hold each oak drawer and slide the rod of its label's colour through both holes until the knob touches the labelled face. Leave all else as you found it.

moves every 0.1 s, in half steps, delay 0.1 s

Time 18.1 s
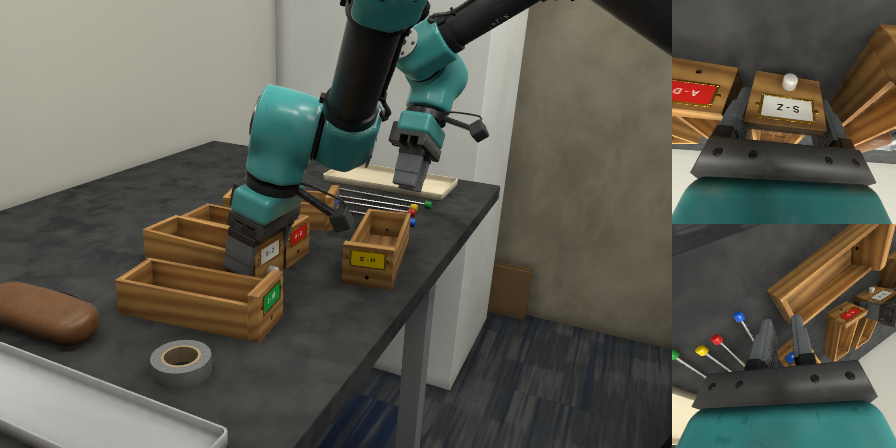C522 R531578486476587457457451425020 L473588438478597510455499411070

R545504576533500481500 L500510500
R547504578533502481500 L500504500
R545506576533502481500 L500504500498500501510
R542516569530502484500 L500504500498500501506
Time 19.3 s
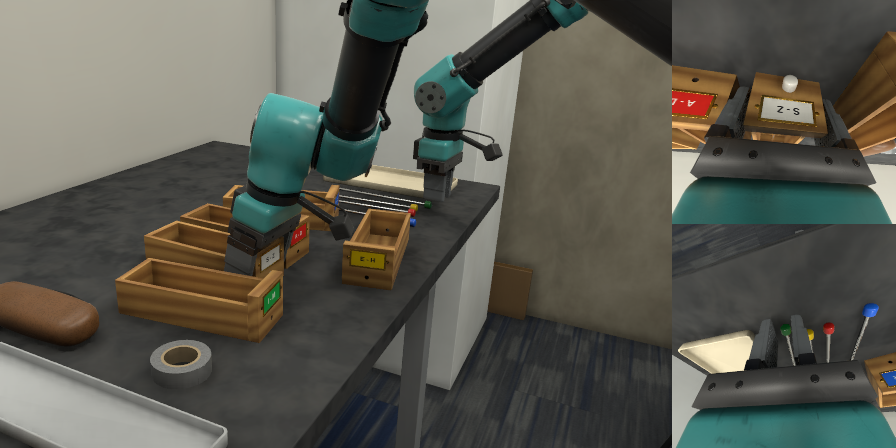C522 R549592516500600500449500414020 L474591438477597510455499411076

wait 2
R500504500 L500490500
R502510499 L500478500
R502520499 L500456500
R500528500 L500440500
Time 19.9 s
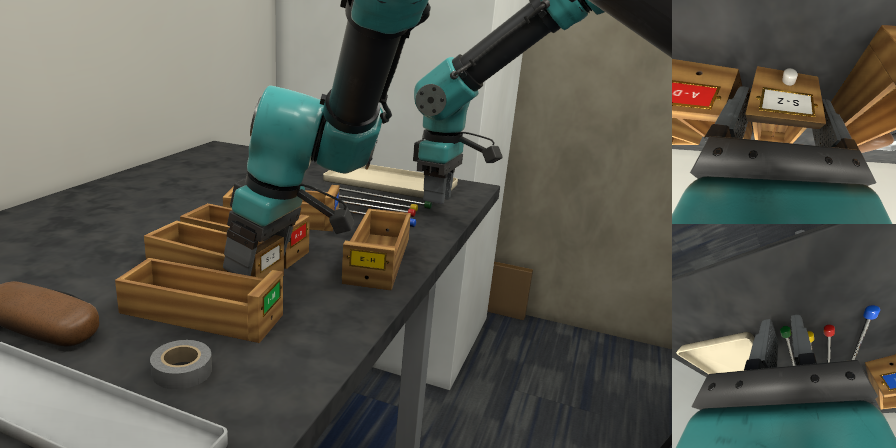C522 R549593516500600500449500414020 L474588438478597510455499411076

R500522500 L499442498
R500512500500500500480 L500460490500498500506
R500504500 L503480469500496500500
L506496447500492500500
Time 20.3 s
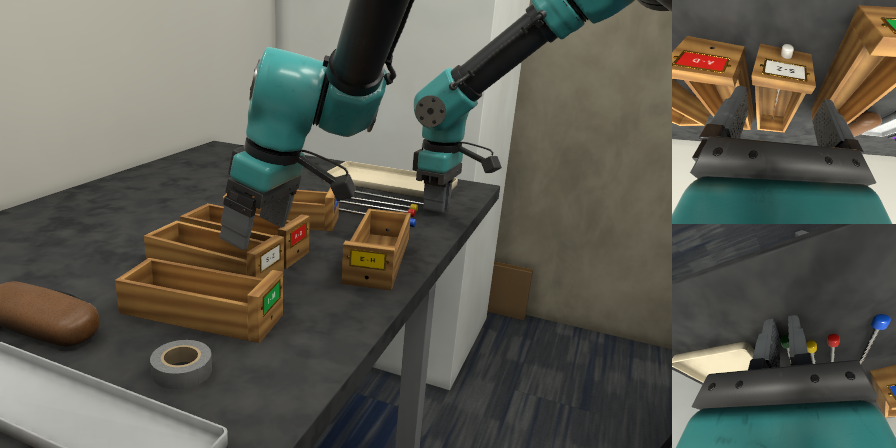C522 R550597516500600499449499414013 L474577436477597510456499410082

L507500423500488500500
L508500407499486498500
L509500411499486498500
L507500423500488500500
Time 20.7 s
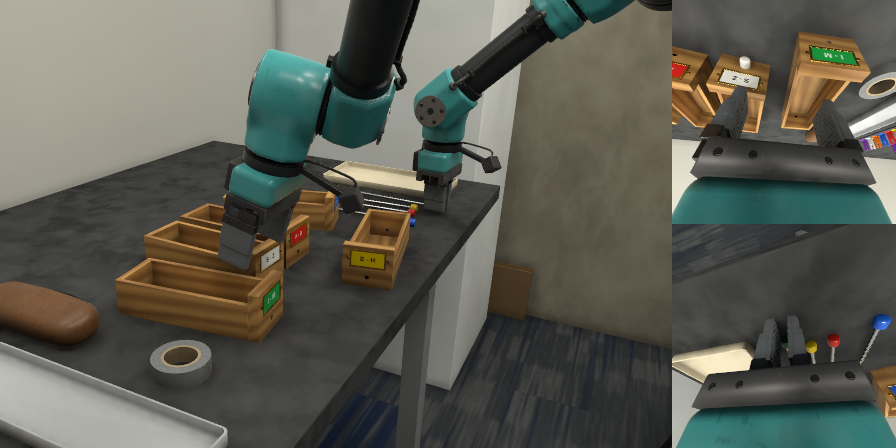C522 R550597516500600499449499414012 L475577421477597508463499407082

L506500449
L503502475500496500500
L500502490
hold
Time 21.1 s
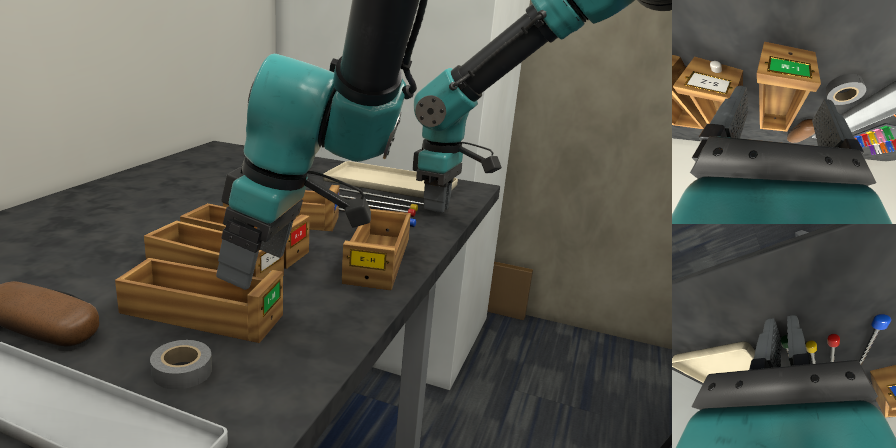C522 R550597516500600499449499414012 L476577409476597507469499405082

hold
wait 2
R500494500 L500506500
R500484500 L501514502500500497500
R499460498 L503532500
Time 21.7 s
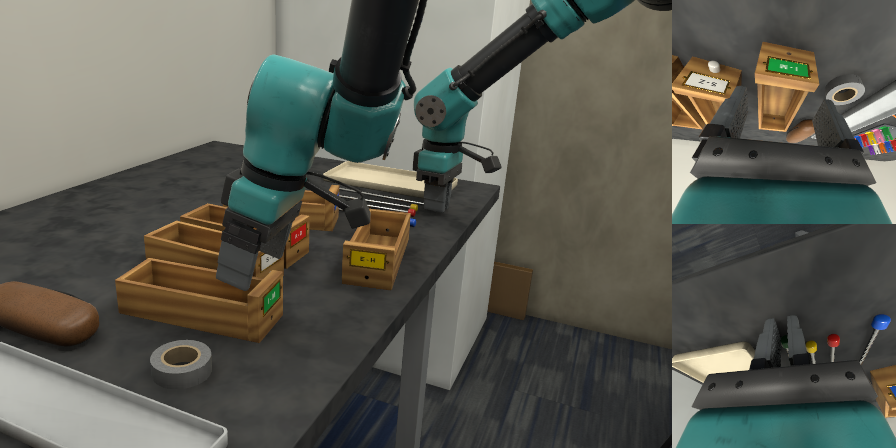C522 R550597516500600499449499414012 L476577409476597507469499405082

R499438493498500501500 L500548500
R498428476492500506500 L500554500500502500500
R501434456485498510500 L502548499
R499454434479498512500 L502530499
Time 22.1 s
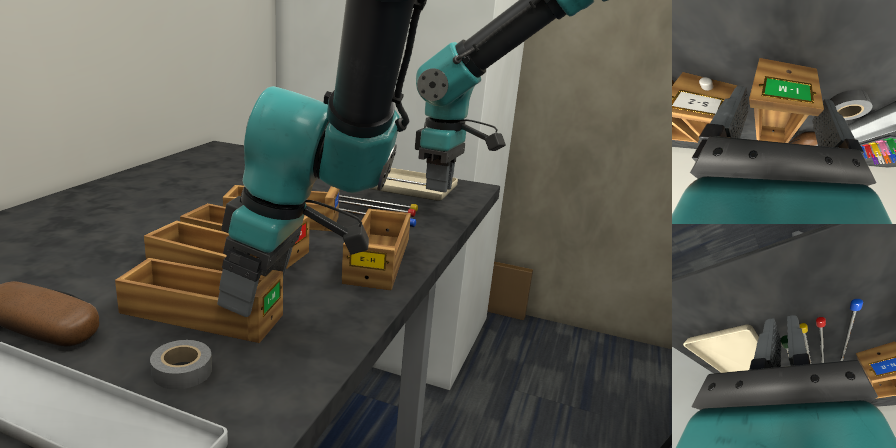C522 R549585513498600497449497414012 L476587409477597507468499405082

R499476419473498514500 L500512500500500500460
R500490413471496515500 L498502501500500500460
R500496413470496516500 L500500500500500500460
R499498412470496516500 L500500500500500500460
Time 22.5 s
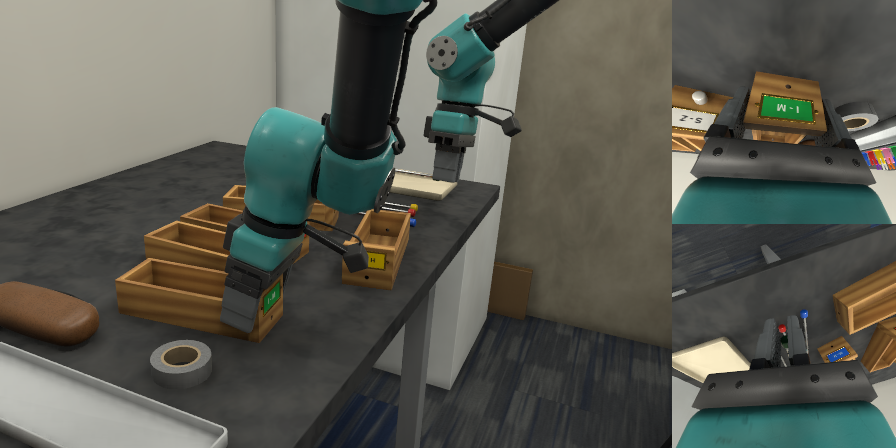C522 R549578500490598482451480415012 L476591409477597507468499405077

R499498412470496516500 L500500500500500500490
R499498412470496516500 L500500500500500500490
R500496410470498516500 L500496500500500500490
R500496413468498515500 L500478500
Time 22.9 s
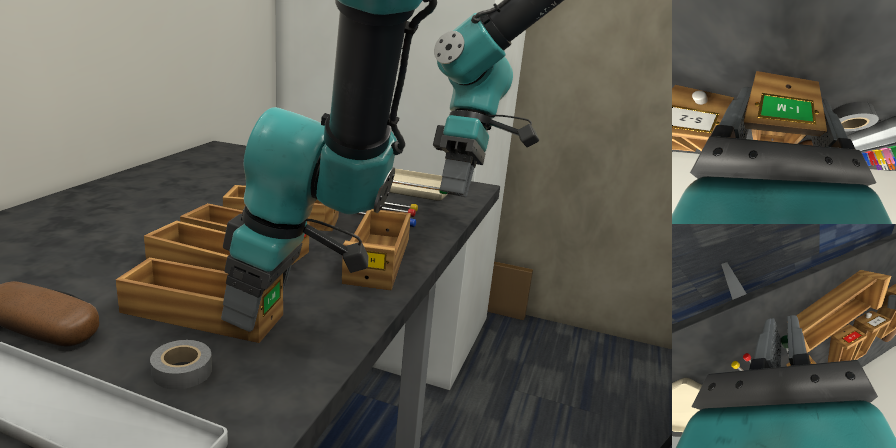C522 R549578478478589459459453422012 L476591409477597507468499405070

R500498413468496515500 L500458500
R501498415468496515500 L500436500
R503496413470496516500 L500422503
R503496413470496516500 L501426507502500499500
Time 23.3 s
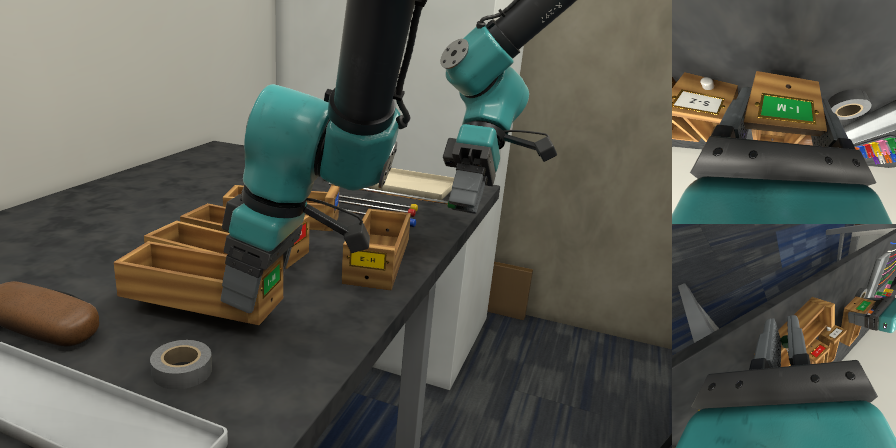C522 R549577462471576443465435432012 L476585409478597507468499405070

R500496413468498515500 L502444516504500499500
R501496415469498512500 L506470539509502498500
R502496416470496514500 L511488565513504497500
R502496416468496515500 L515498586516504495500
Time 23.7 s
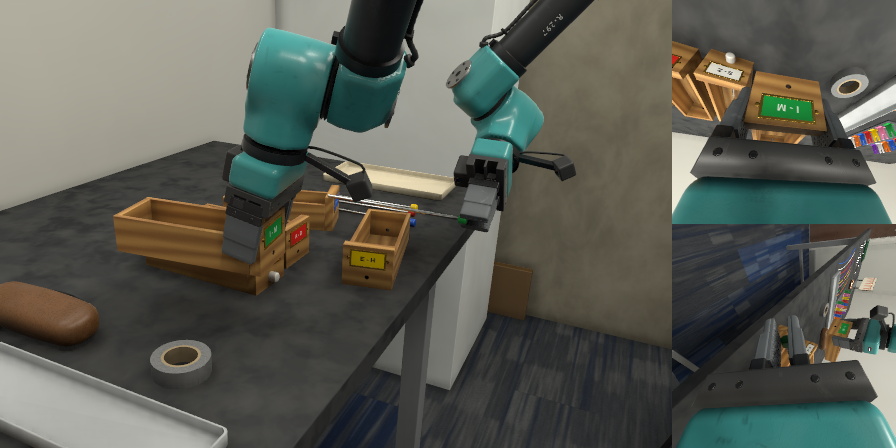C522 R549576440464556425476417450012 L477570413479597511467503406070

R502496416468496515500 L517500599521504494500
R503496426472498512500 L517500602521506494500
R500496439477498510500 L515498593519506495500
R494498464485498507500 L513498571516504498500
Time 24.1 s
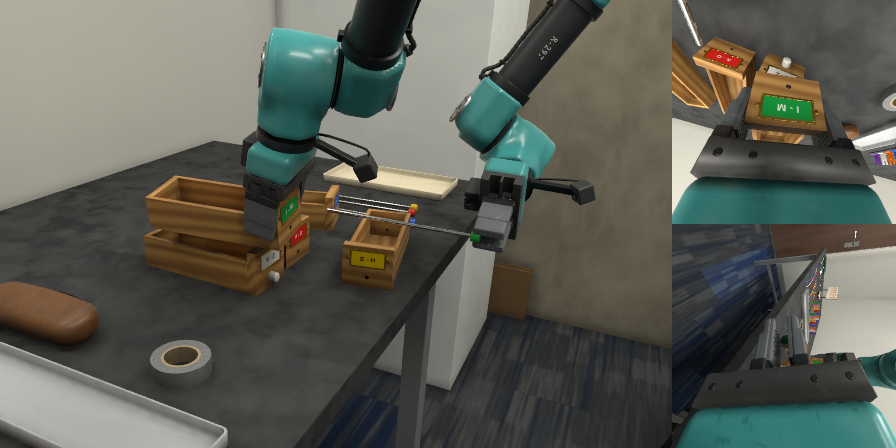C522 R549575423461535415486406468012 L481570433485596524464518408070

R486500486492498503500 L509498547512502498500
R477500503 L504500525506502498500
R472500510
R477500510
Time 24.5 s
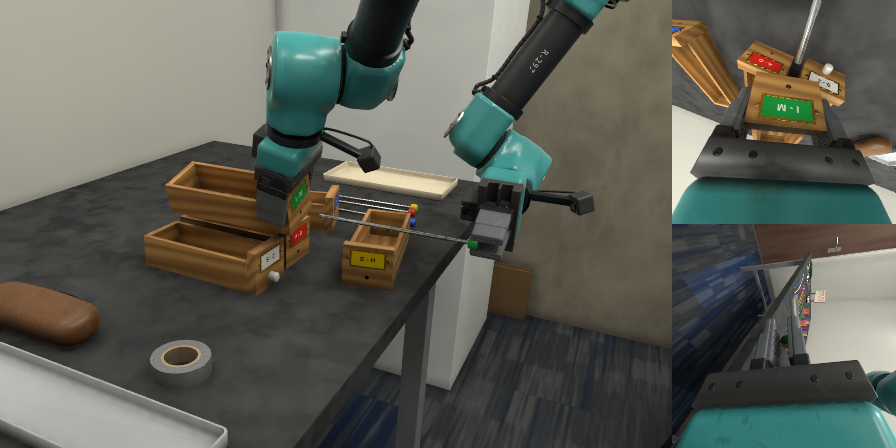C522 R546574418461527412489404475012 L483570445488594533463526411070

R487500506
R494500502
hold
hold
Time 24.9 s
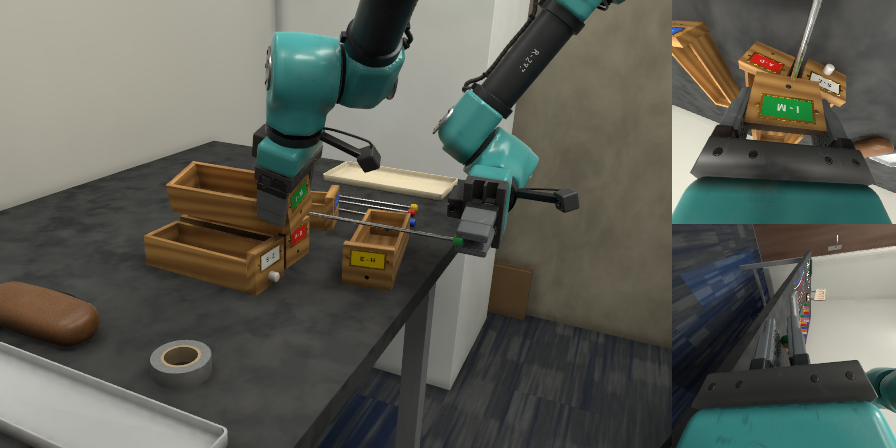C522 R543574420461527412489404475012 L483570445488594533463526411070

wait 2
R497502505
R492502509
R491502507
R491500505
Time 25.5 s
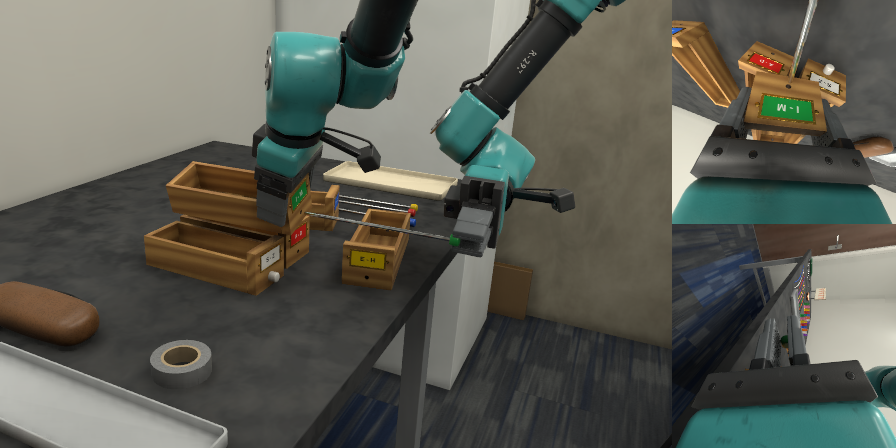C522 R542575421461527412489404475012 L483570445488594533463526411070

R490500503
R488500504
hold
hold
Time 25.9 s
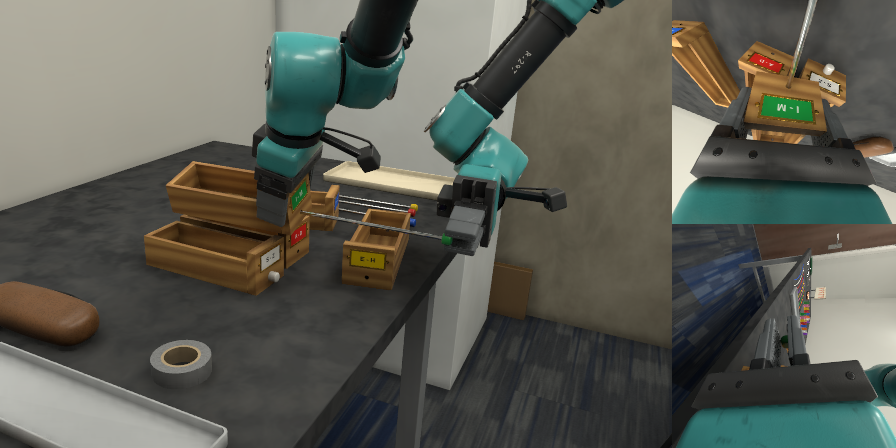C522 R540575422461527412490404475012 L483570445488594533463526411070

hold
R484498505
R469498512 L500498503
R452500517500502500500
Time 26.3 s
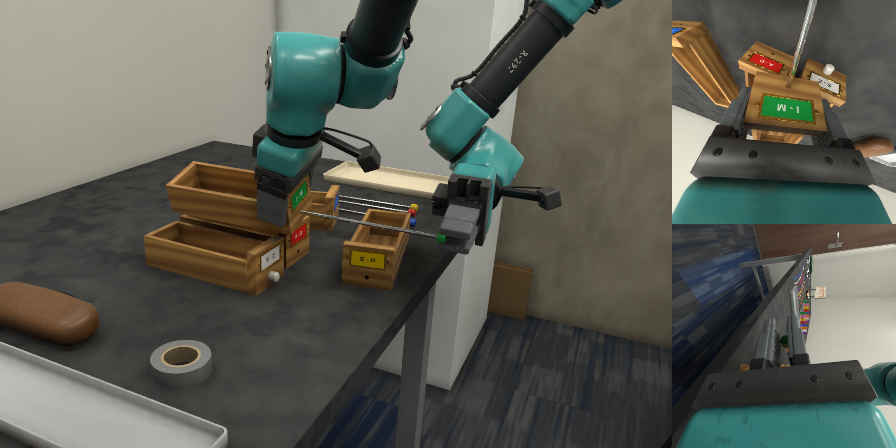C522 R537574423461527412489404475012 L483570445488594533463526411070

R439498523 L500500500
R427498527499502498500
R420498531
R422498531
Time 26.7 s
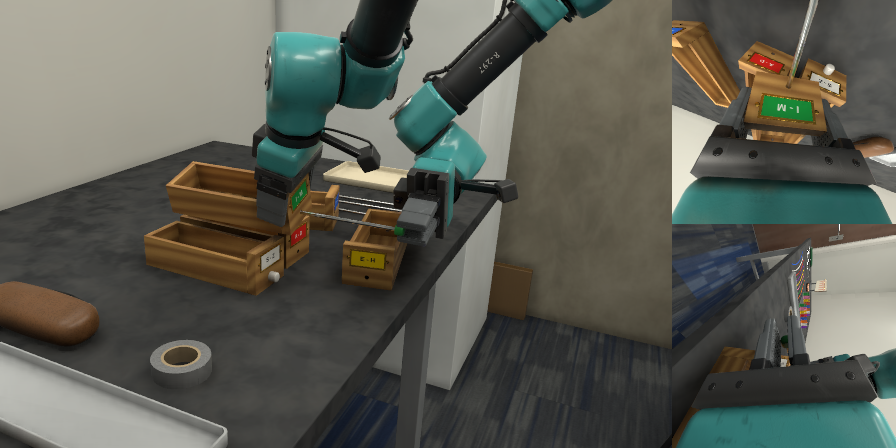C522 R523574429461527412488404476012 L483570445488594533463526411070

R428500529
R436500525
R443500522
R460500517
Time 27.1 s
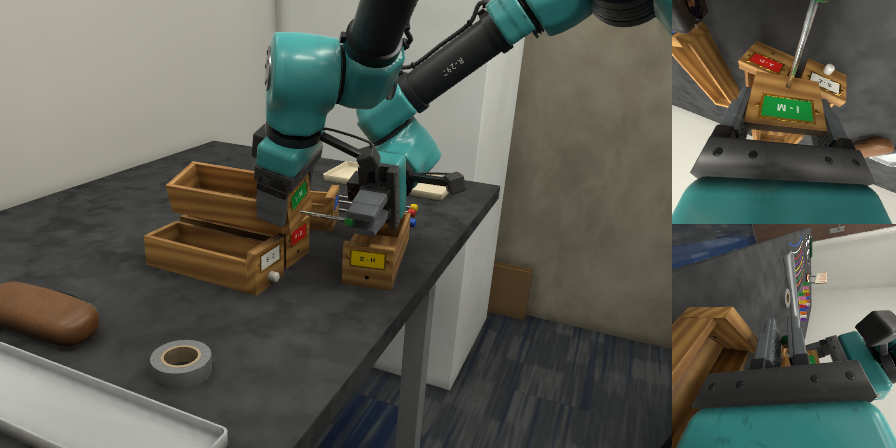C522 R508574435460527412488404476012 L483570445488594533463526411070

R473500511
R485500507
R492500503
hold
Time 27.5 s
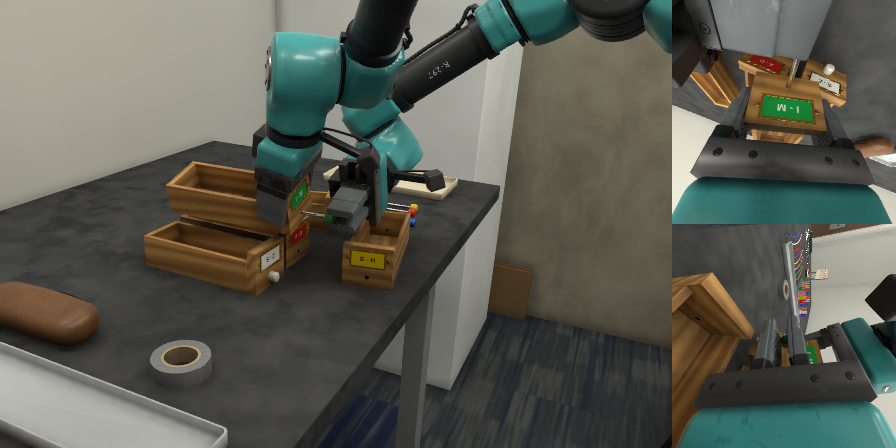C522 R503574437460527412488404476012 L483570445488594533463526411070

hold
R500500500
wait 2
R492500503
R483500508
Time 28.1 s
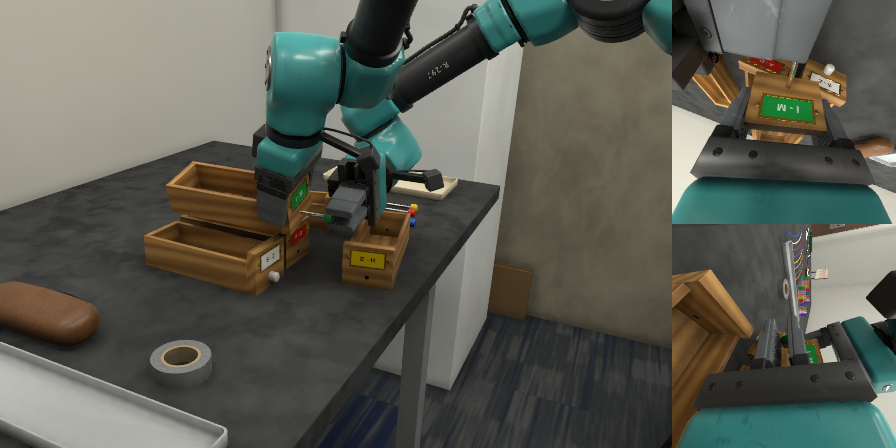C522 R502574437460527412488404476012 L483570445488594533463526411070

R481500508
R484500505
R487500506 L500498500
R488500504
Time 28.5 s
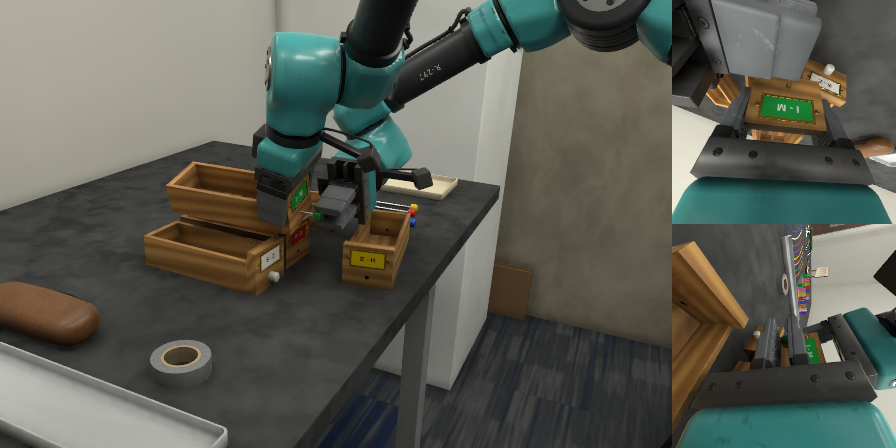C522 R499574439460527412488404476012 L483570445488594533463526411070

R492500503
hold
hold
R492500503
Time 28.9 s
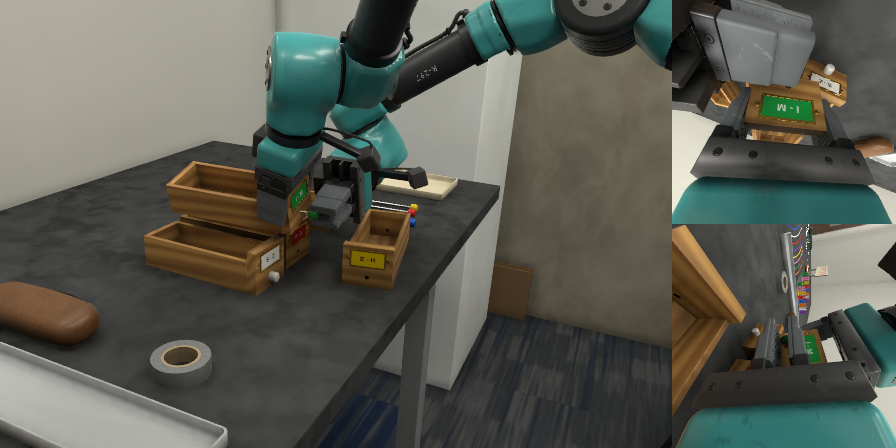C522 R497574440460527412489404476012 L483570445488594533463526411070

R484500505
R482500507
R487500506
R492500503
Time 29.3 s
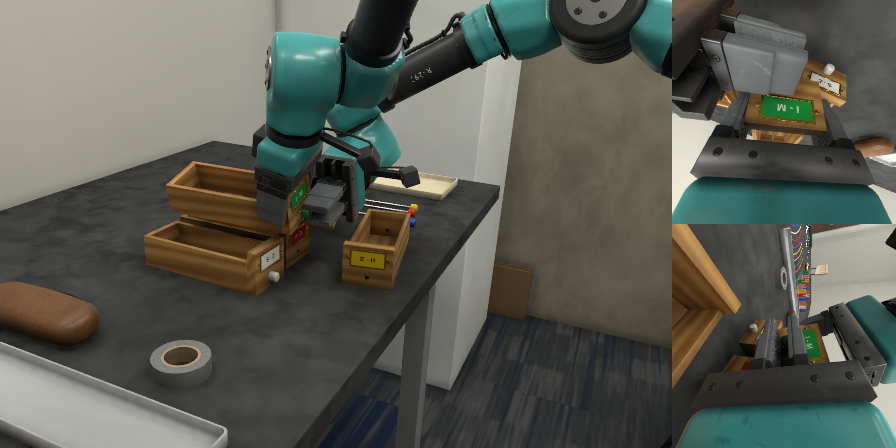C522 R494574441460527412488404476012 L483570445488594533463526411070

R496500501500500500511
hold
hold
hold
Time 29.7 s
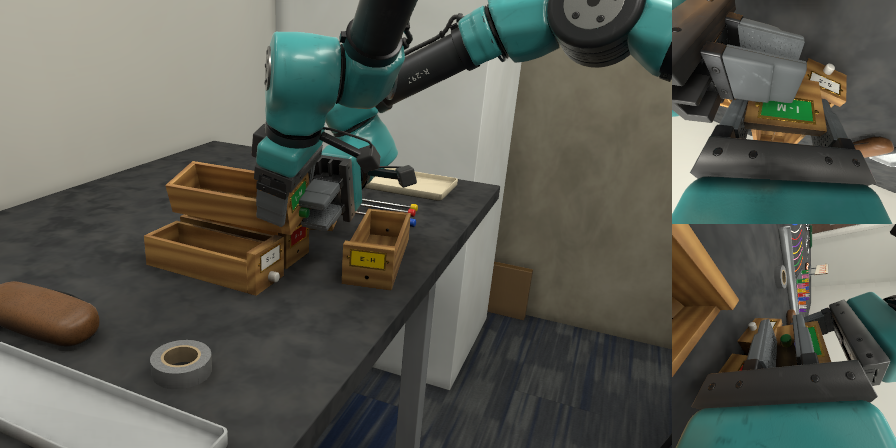C522 R494574441460527412489404476023 L483570445488594533463526411070

hold
R504500499
R511498501
R527498502
R538498503
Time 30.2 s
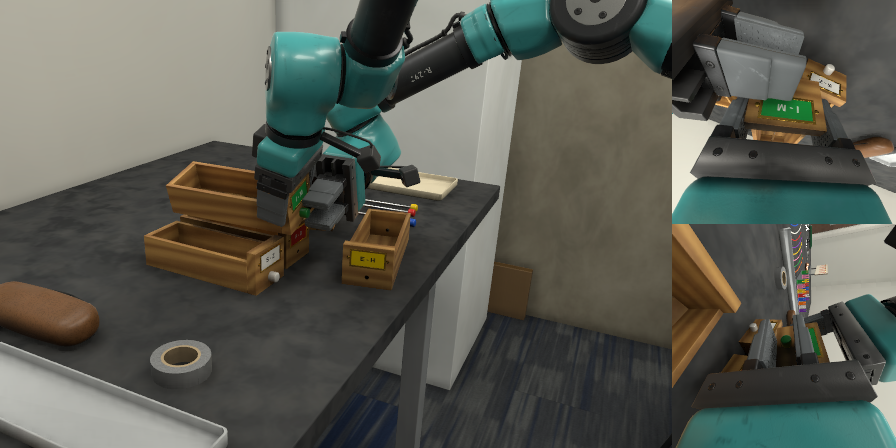C522 R495574441460527412489404476023 L483570445488594533463526411070

R544496514506500498500 L499498498
R543500525513500494494 L498498494
R541502542521500491500 L496500475495498504500
R536506555528500488500 L491502453491496505500
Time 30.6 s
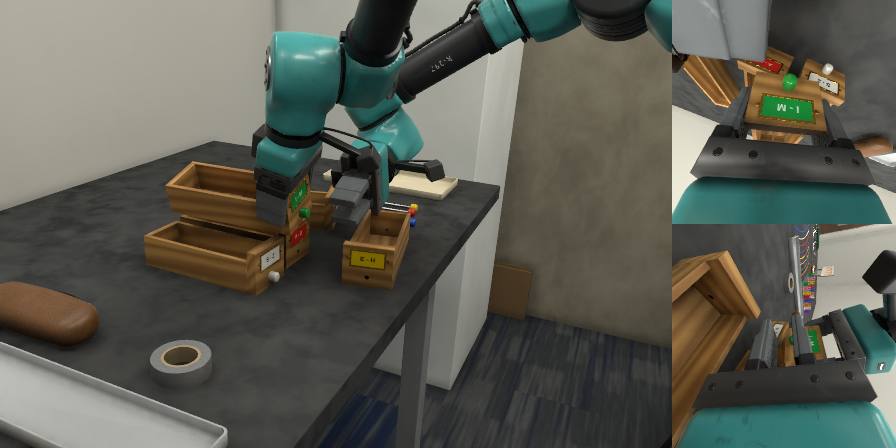C522 R505574445461533414486406470017 L483570444488594532463526411070

R537506565533500484500 L486500432487496506500
R535508567533500484500 L484500418482496507500
R538508570534500485500 L485502410481494508500
R539508571536500484500 L482502407481494508500
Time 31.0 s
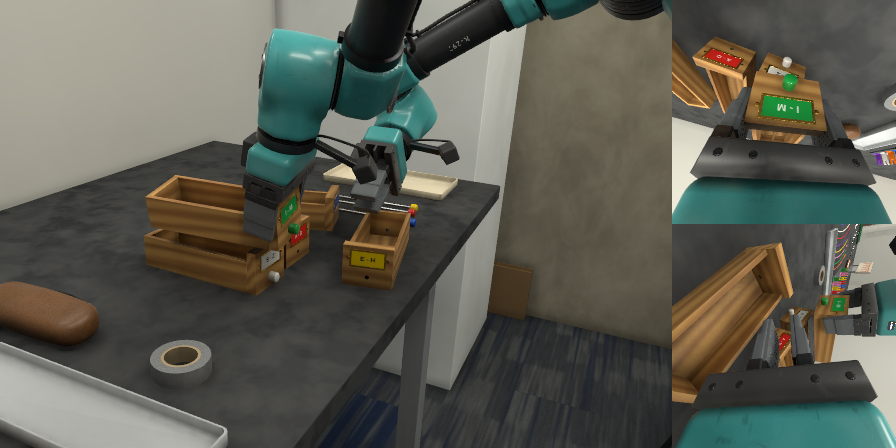C522 R513575459466557425476418449017 L480571428482596521465514407070

R538508570535500483500 L484502416482496507500
R536508568533500484500 L487504426485496507500
R536506571534502485500 L491514451491496505500
R536506571536502484500 L495530471494498502500
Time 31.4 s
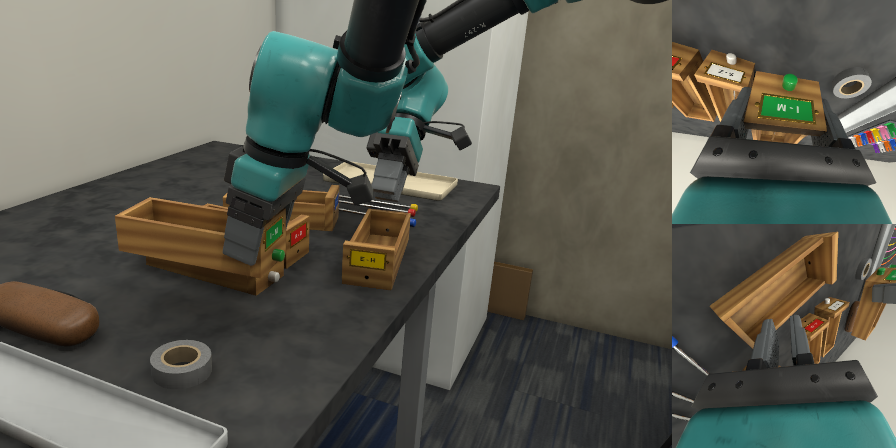C522 R522577474473577442467436430017 L477572411477597508468501405070

R538506570535500483500 L498552488
R538504570533500484500 L498566497
R537506573534502485500 L500564500
R539506574536502484500 L501550502
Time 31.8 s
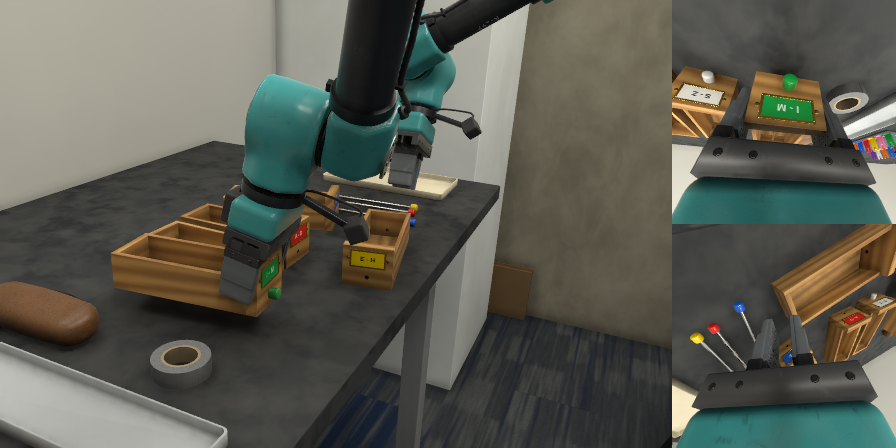C522 R530578490483592463461460417017 L476584409477597506468498405070

R537504573536500484500 L500532500
R539506571535500483500 L500518500
R535514564532502485500 L500506500
R528528554526502487500 L500502500
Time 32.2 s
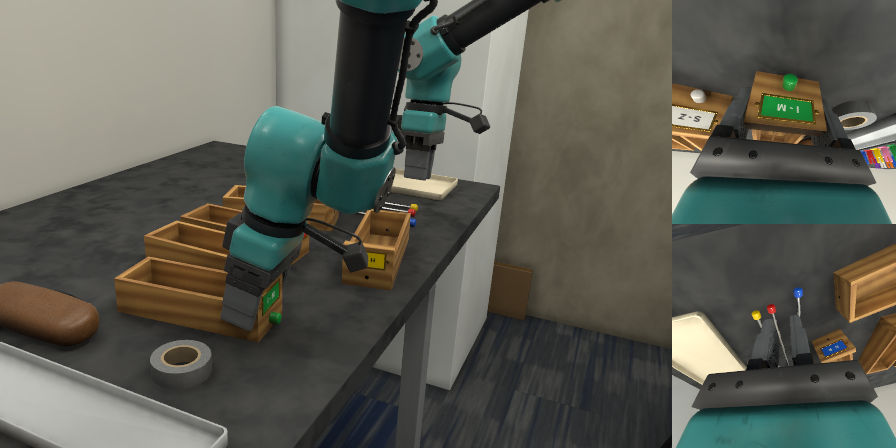C522 R539579505495599488457487411017 L476590409476597506468499405070

R519546536518500491500
R511562520511500494500 L498502501498500501510
R503548508 L498502501498500501508
R501528502
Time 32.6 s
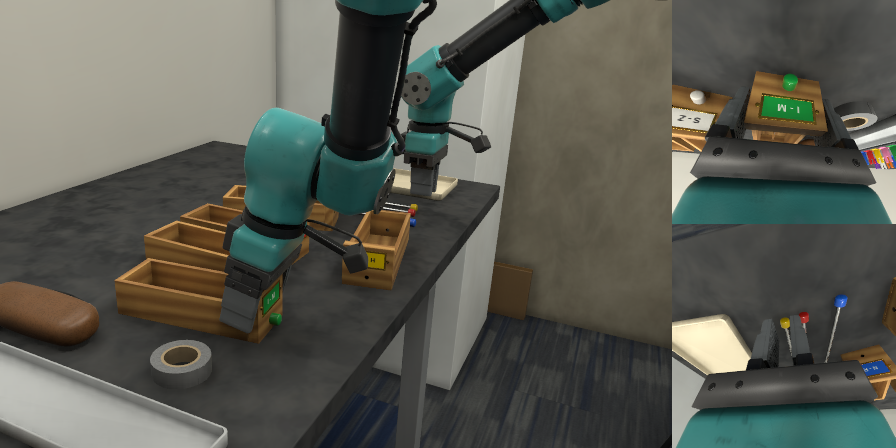C522 R542589512500600499457499410017 L476591409476597506468498405079

R500512500
hold
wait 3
R500504500501500502500 L500492500
R500510500 L500480500
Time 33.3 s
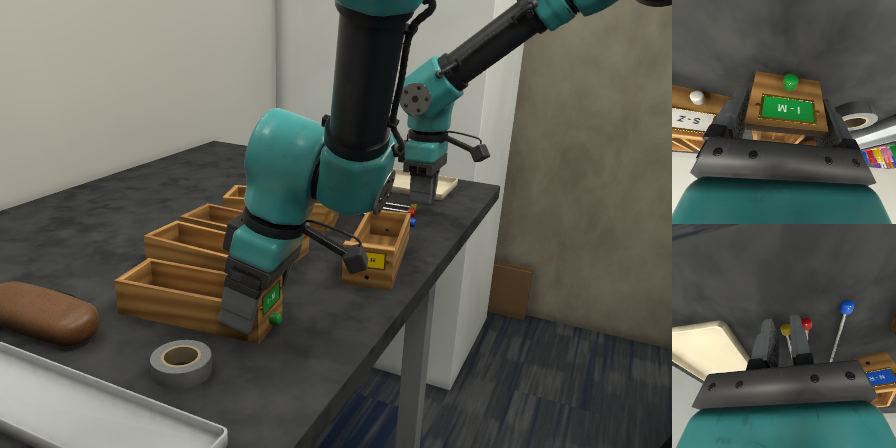C522 R542592512500600499457499410017 L476591409476597506468498405078

R500518500 L500458500
R500526500 L500442500
R502522499 L501444502
R502514499500500500482 L504460505500504500504
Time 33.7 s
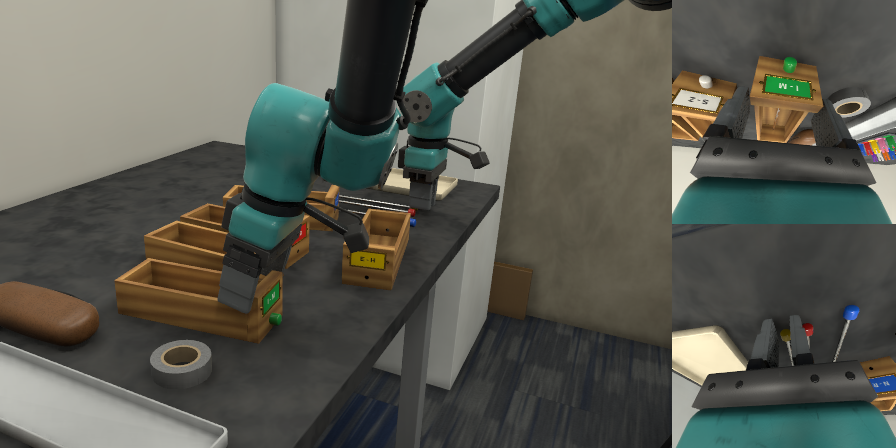C522 R542595512500600500457500410017 L476583409476597506468498405078

R500506500 L516478513500518500500
L528492526500532500500
L542500540500550500500
L554502552500564500500
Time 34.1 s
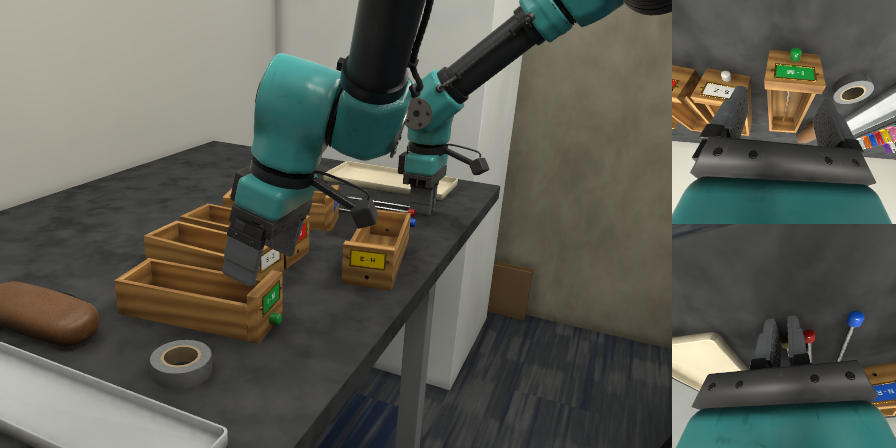C522 R542597512500600500457500410012 L479577412477597509457498410082

L559500555500570500500
L562500555500572500500
L562500555500572500500
L560500552499570498500
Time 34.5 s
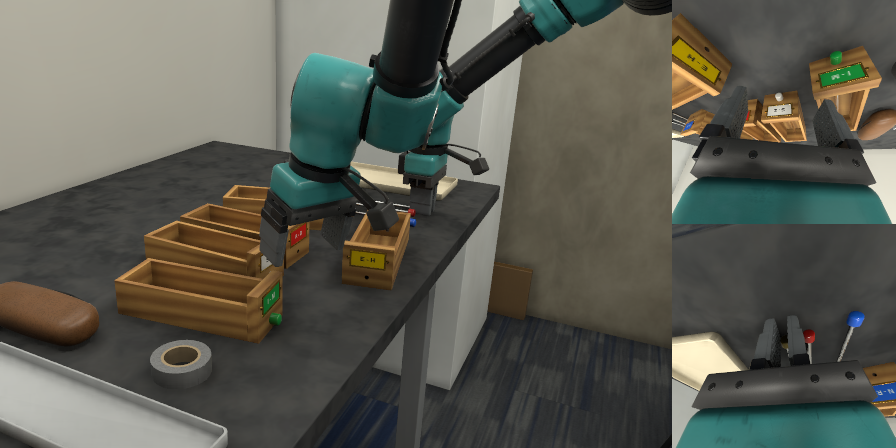C522 R542597512500600500457500410012 L492577423485597519418498443082

L558500551499568498500
L558500551500566500500
L553500547500562500500
L548500541500556500500
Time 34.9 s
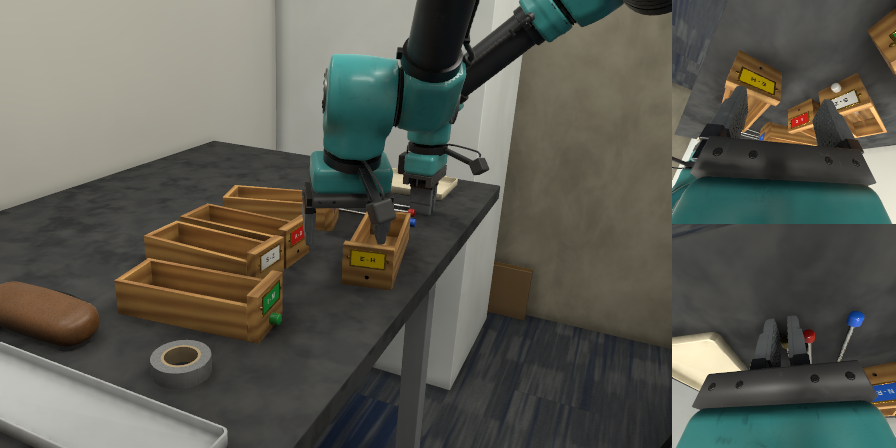C522 R542597512500600500457500410012 L504577433495597523401499486082

L535500531500540500500
L518500516500522500500
L508500507500510500500
hold
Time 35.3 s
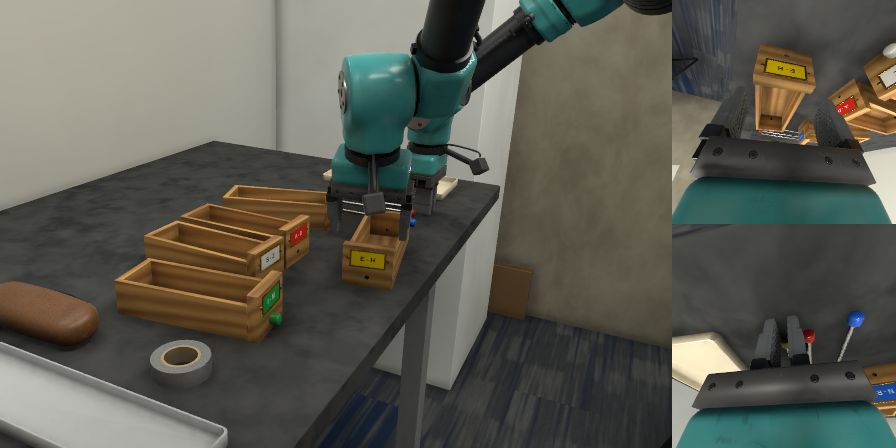C522 R542597512500600500457500410012 L513577441504597524402499522082

hold
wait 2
R502498499 L500506500499500498500
R506494495 L502514499
R519482482 L502532499499500498500
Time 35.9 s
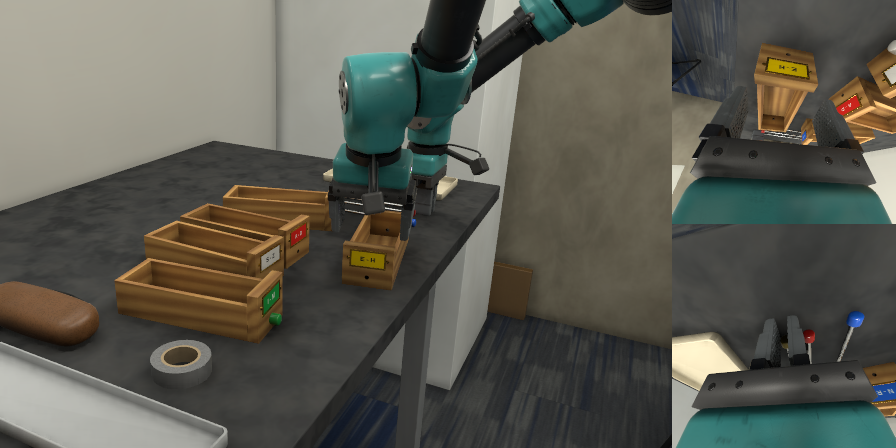C522 R543597512500600500457500410012 L513577442505597523403499524082

R533472468498500501500 L500548500
R548462454491502505500 L500556500
R558458444483504508500 L502548499
R563454437474506513500 L502530499
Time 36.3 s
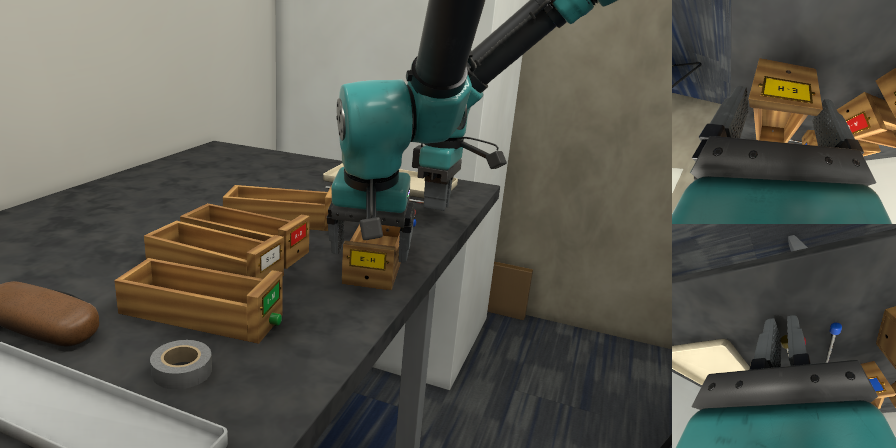C522 R549592505498600497456497410012 L513587442506597523403500524082

R563454435468508515500 L500514500500500500460
R559458435467510516500 L500504500500500500460
R559462435465510517500 L500500500500500500460
R560472437467508519500 L500500500500500500490
